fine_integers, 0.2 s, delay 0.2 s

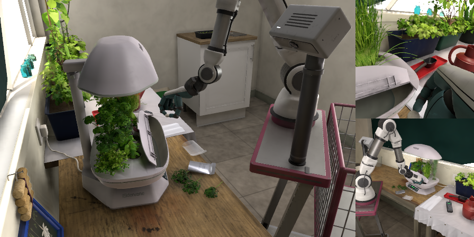R 720 105 142, 20 38 -90, 96 -28 9, 8, tips 17 27 107, 19 55 108, 7 44 67, -10 42 59. Camera 273 991 588, 37 -83 -42, -92 -40 -3
71978,10454,14193,-22982,-17531,-5935,764,1699,2696,10664,1862,5547,10796,662,4372,6687,-1008,4196,5920

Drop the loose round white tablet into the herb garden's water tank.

69969,18882,15924,-24600,-15942,-6448,0,1701,2911,10577,1962,5047,10596,662,4446,6512,-1009,4197,5838
